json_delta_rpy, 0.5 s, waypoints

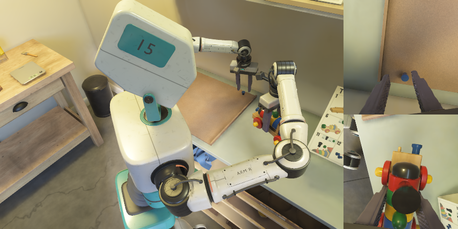R 499 -36 205, 0 -1 -100, 99 17 0, 52. L 609 341 68, 11 3 -99, -71 70 -6, 45. Base. Camera -5 -581 987, 15 69 -70, 94 -32 -12

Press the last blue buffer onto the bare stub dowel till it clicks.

{"right": {"position": {"x": -0.4, "y": 0.7, "z": 1.9}, "rotation": {"roll": -0.1, "pitch": 0.1, "yaw": 0.1}, "grip": 0.32}, "left": {"position": {"x": 7.6, "y": 14.9, "z": -6.3}, "rotation": {"roll": 5.3, "pitch": -0.5, "yaw": -0.5}}, "base": {"forward": 0.2, "left": 0.1, "turn_left": 0.0}}
